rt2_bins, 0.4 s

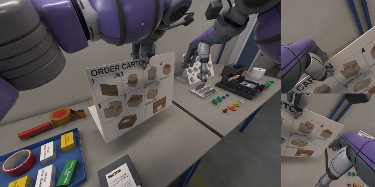R 503 -246 375, 0 0 -100, 100 0 0, 96, tips 15 -12 123, 21 106 124, 4 106 125, -13 107 122. L 601 -89 377, 12 5 -99, -91 -40 -13, 0, tips 17 -36 124, 23 -50 125, 5 -49 123, -12 -48 120. Base. Head -9 33. Camera 175 -14 516, 83 -13 -54, -15 -99 0

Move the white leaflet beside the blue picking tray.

0 128 128 128 128 128 128 0 128 128 128 128 128 128 128 128 128 128 128 128 128 128 128 128 128 128 255 128 128 128 128 128 128 128 128 128 128 128 128 124 166 134 128 128
